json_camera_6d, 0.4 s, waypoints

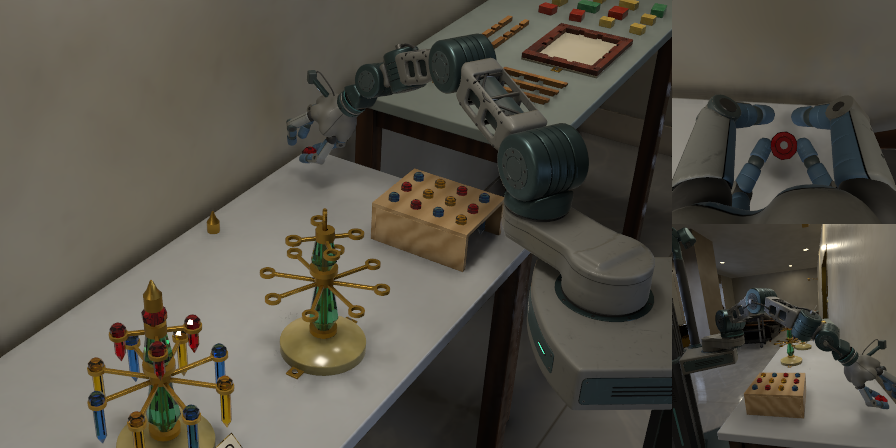R -70 -177 2279, -59 44 68, 80 23 55, 44, tips 0 -28 155, 25 0 154, 0 35 157, -35 0 157. Base. Camera 1142, 2 -85 -53
{"arm": {"position": [-0.070, -0.177, 2.279], "rotation": [-0.093, -0.869, 0.487, 0.801, 0.225, 0.554], "gripper": 0.044, "thumb": [0.000, -0.028, 0.155], "index": [0.025, 0.000, 0.154], "middle": [0.000, 0.035, 0.157], "ring": [-0.035, 0.000, 0.157]}, "base": [0.000, 0.000, 0.000]}

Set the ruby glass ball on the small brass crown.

{"arm": {"position": [-0.056, -0.172, 2.113], "rotation": [-0.391, -0.824, 0.409, 0.628, 0.086, 0.773], "gripper": 0.029, "thumb": [0.000, -0.028, 0.155], "index": [0.025, 0.000, 0.154], "middle": [0.000, 0.026, 0.154], "ring": [-0.026, 0.000, 0.154]}, "base": [0.000, 0.000, 0.000]}
